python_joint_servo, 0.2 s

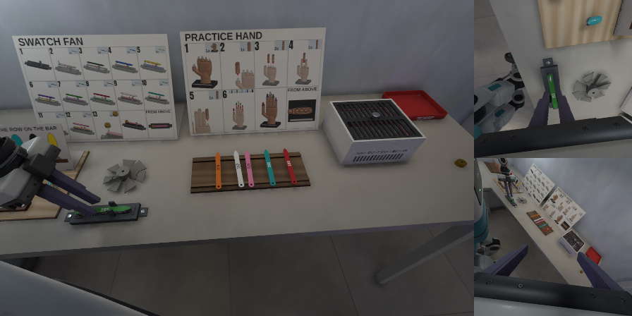R joints 78 120 -39 116 -34 80 -56, 300 -362 423, 54 55 -64, 83 -47 29, 128. L joints 67 106 -89 115 109 -58 -69, 302 423 50, 14 -36 -92, 93 37 0, 19. Torso joints 351. Base. Head 17 49. Camera 145 23 517, 63 19 -75, 29 -96 0
right.servo_j([1.359, 2.099, -0.685, 2.027, -0.587, 1.401, -0.969])
right.gripper.move(0.128)
left.servo_j([1.173, 1.853, -1.560, 2.015, 1.910, -1.009, -1.206])
left.gripper.move(0.019)
torso.move(0.351)
base.move(0.000, 0.000, 0.000)
head.move(0.299, 0.849)

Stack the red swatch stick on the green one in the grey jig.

left.servo_j([1.183, 1.859, -1.528, 2.031, 1.919, -1.034, -1.167])
